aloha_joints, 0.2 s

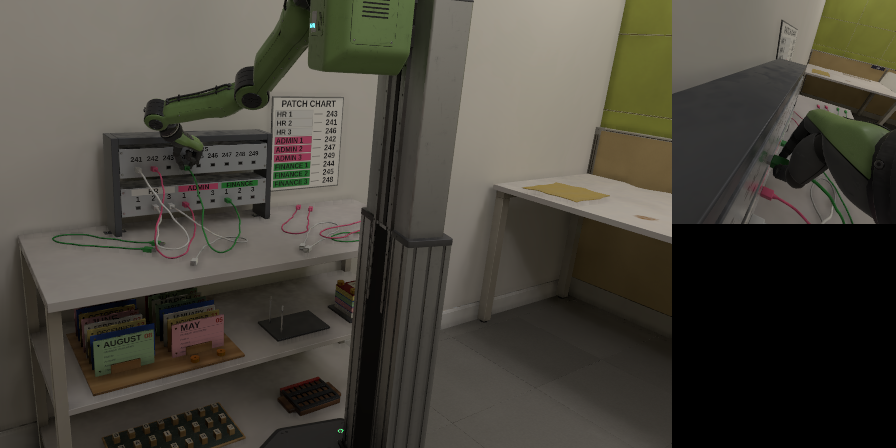R joints 16 41 50 -97 150, 316 -636 963, 4 -37 -93, -97 -25 6, 2, tips 16 34 124, 16 58 126, 7 45 63, -10 43 56. Torso joints 920. Base. Camera 511 1156 1352, -35 -89 -30, -94 34 7
[0.285, 0.711, 0.877, -1.688, 2.611, 0.03, 0.016, 0.034, 0.124, 0.016, 0.058, 0.126, 0.007, 0.045, 0.063, -0.010, 0.043, 0.056, 0.920, 0.000, 0.000, 0.000]

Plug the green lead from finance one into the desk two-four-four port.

[0.332, 0.717, 0.801, -1.638, 2.586, 0.00, 0.020, 0.067, 0.108, 0.023, 0.023, 0.107, 0.007, 0.045, 0.063, -0.010, 0.043, 0.056, 0.920, 0.000, 0.000, 0.000]
